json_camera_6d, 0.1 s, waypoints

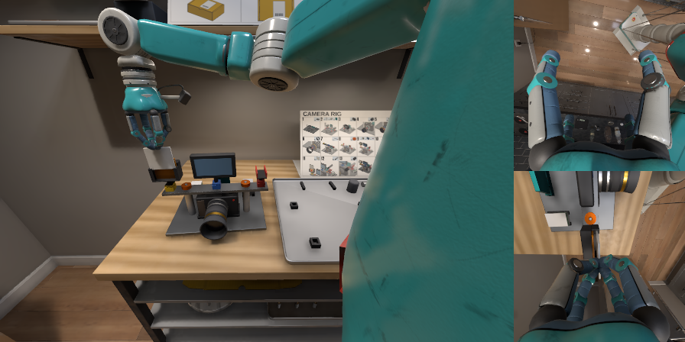R -247 -64 420, 0 91 41, -66 31 -68, 0, tips 0 -5 122, 7 0 122, 0 7 123, -7 0 123. L -447 -72 -375, 0 88 47, 57 -39 72, 126, tips 0 73 123, 73 0 123, 0 -73 123, -73 0 123. Base. Head -55 28. Camera 387, 0 -88 -47
{"right": {"position": [-0.247, -0.064, 0.420], "rotation": [0.749, 0.273, -0.604, -0.663, 0.306, -0.683], "gripper": 0.000, "thumb": [0.000, -0.005, 0.122], "index": [0.007, 0.000, 0.122], "middle": [0.000, 0.007, 0.123], "ring": [-0.007, 0.000, 0.123]}, "left": {"position": [-0.447, -0.072, -0.375], "rotation": [-0.820, -0.270, 0.505, 0.573, -0.387, 0.723], "gripper": 0.126, "thumb": [0.000, 0.073, 0.123], "index": [0.073, 0.000, 0.123], "middle": [0.000, -0.073, 0.123], "ring": [-0.073, 0.000, 0.123]}, "base": [0.000, 0.000, 0.000], "head": [-0.960, 0.490]}

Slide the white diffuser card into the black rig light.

{"right": {"position": [-0.247, -0.050, 0.427], "rotation": [0.749, 0.274, -0.604, -0.663, 0.306, -0.683], "gripper": 0.000, "thumb": [0.000, 0.016, 0.106], "index": [-0.023, 0.000, 0.097], "middle": [0.000, -0.023, 0.097], "ring": [0.023, 0.000, 0.096]}, "left": {"position": [-0.446, -0.073, -0.375], "rotation": [-0.820, -0.271, 0.505, 0.573, -0.386, 0.723], "gripper": 0.126, "thumb": [0.000, 0.073, 0.123], "index": [0.073, 0.000, 0.123], "middle": [0.000, -0.073, 0.123], "ring": [-0.073, 0.000, 0.123]}, "base": [0.000, 0.000, 0.001], "head": [-0.950, 0.489]}
